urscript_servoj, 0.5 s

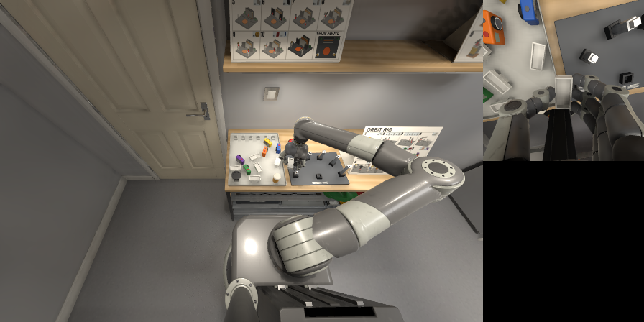R joints 73 78 78 119 120 -90 -5, 508 -133 116, 0 -5 -100, -25 -97 4, 26, tips 0 -26 175, 30 23 178, 0 23 178, -30 25 178. Torso joints 881. Base. Camera 10 156 897, 55 -1 -84, -1 -100 0
servoj([1.2790, 1.3640, 1.3627, 2.0736, 2.0891, -1.5772, -0.0810])
rq_move(212)
set_thumb([0.000, -0.026, 0.175])
set_index([0.030, 0.023, 0.178])
set_middle([0.000, 0.023, 0.178])
set_ring([-0.030, 0.025, 0.178])
set_torso([0.881])
set_base([0.000, 0.000, 0.0000])

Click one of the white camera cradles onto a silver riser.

servoj([1.4254, 1.4161, 1.3575, 2.1256, 2.0209, -1.5922, -0.3116])
rq_move(237)
set_thumb([0.000, -0.014, 0.171])
set_index([0.030, 0.016, 0.176])
set_middle([0.000, 0.016, 0.176])
set_ring([-0.030, 0.019, 0.176])
set_base([0.000, 0.000, -0.0001])
